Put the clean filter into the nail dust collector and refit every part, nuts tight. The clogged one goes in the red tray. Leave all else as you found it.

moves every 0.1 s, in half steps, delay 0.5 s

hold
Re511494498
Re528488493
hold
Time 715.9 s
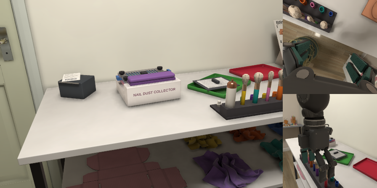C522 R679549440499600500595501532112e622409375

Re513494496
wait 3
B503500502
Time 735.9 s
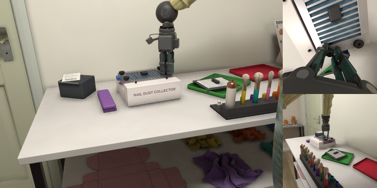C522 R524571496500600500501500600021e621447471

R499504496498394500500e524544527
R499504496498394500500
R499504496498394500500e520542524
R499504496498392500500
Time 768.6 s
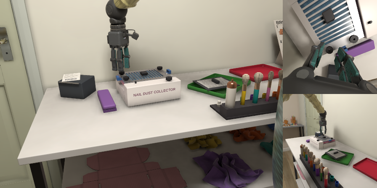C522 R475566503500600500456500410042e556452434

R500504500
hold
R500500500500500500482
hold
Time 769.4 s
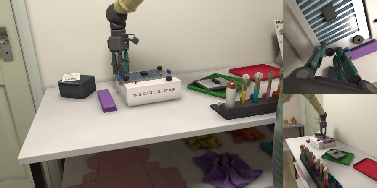C522 R475571503500600500456500410032e554455435

hold
hold
R500498500500470500500
R500498500500436500500
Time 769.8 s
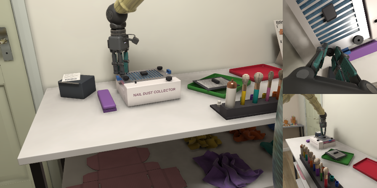C522 R475571503500600500456500410022e554455436

R498498500500412500500e533502542
R498498500500396500500
R500498502498392500500
R500498502498392500500
R500498500498392500500e540514550
R500498500498392500500
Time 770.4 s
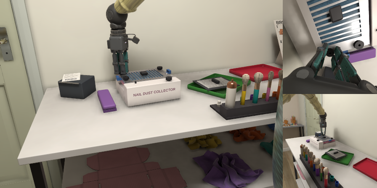C522 R475571503501600500486501401021e558455440

R500498500498392500500
R500498500498392500500e534522547
R500500500498394500500
R500500500498394500500
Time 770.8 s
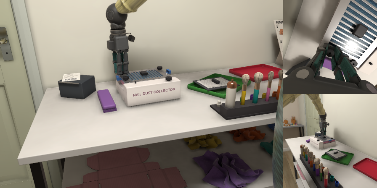C522 R475571503501600501563500422021e566457450

R500500500498392500500e528530539
R500500500498392498500
R500500500500394500500e524532535
R498500498500394500500
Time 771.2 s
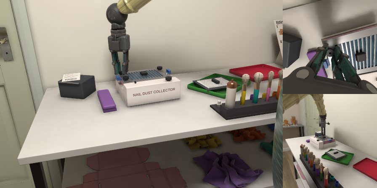C522 R475571503500600501600500494021e574461459

R498500498500392500500e521532530
R498500498500392500500
R500500498500392500500e518530526
R500500498500392500500
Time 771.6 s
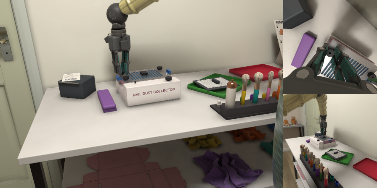C522 R475571504500600500573500568021e580467467

R500500498500394500500e516532523
R500500498500394500500
R500500498500392500500
R500500498500392500500e513530519
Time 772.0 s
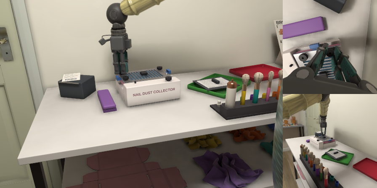C522 R475571504500600500500500600021e584474473

R500500498500394500500
R500500498498398500500
R500500498498408500500e506526513
R500500498498422500500
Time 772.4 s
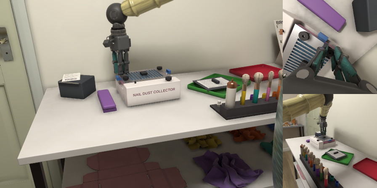C522 R475571504500600500427500568021e587480477

R500500500498454500500
R500500498500484500500
hold
hold
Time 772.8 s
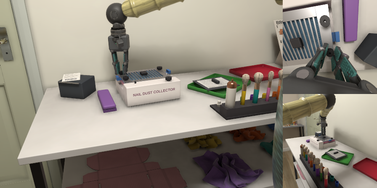C522 R475570504500600500401500488021e589485481

R500500500500500500513
hold
hold
hold
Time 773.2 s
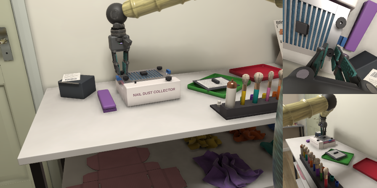C522 R474570504500600500405500467021e590486481

R500498498500516500500
R500496498500546500500e499490496
R500496498500572500500
R500496500500590500500e494478489
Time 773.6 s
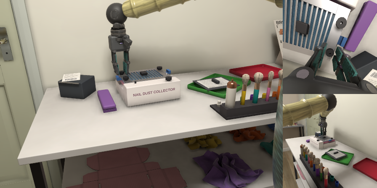C522 R474570504500600500406500467034e589487481

R500494500500600500500
R500496500500604500500e490476486
R498496500500606500500
R498498500500608500500e487472481
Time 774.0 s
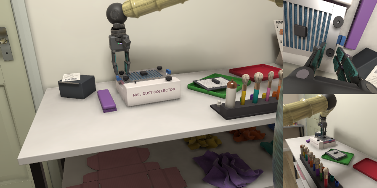C522 R475570504500600500400500490034e589484480

R500496500500608500500
R502498500500606500500e487470479
R500498498500606500500
R498498500500608500500e482474476
